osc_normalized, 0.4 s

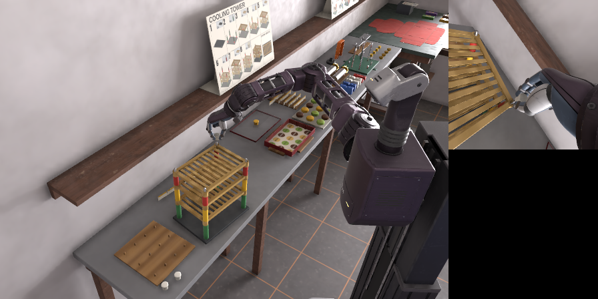R 499 -346 274, 0 0 -100, 97 -23 0, 9, tips 13 26 104, 20 47 105, 5 49 106, -9 36 47, -18 35 42. Base. Camera 431 783 1090, 3 -79 -61, -100 -4 1

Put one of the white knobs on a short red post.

[0.004, 0.001, -0.008, 0.000, 0.000, 0.000, 1.00, 0.000, 0.000, 0.000, 0.000, 0.000, 0.000, 0.000, 0.000, 0.000, 0.000, 0.000, 0.000, 0.000, 0.000, 0.000, 0.000, 0.000, 0.000]
